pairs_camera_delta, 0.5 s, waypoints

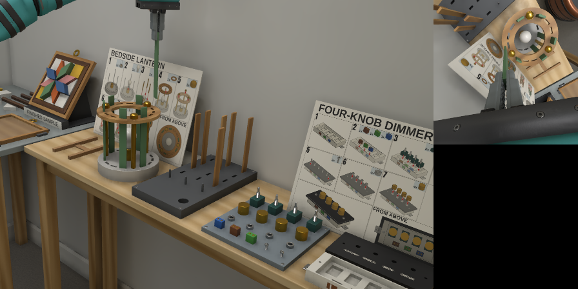R -166 -303 1356, -7 93 37, -89 11 -44, 5. Camera 619, 7 -93 -36

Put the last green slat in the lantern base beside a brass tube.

position x=-16 y=+122 z=+43 rotation rx=-0.2 ry=+0.0 rz=+0.2 grip=-5
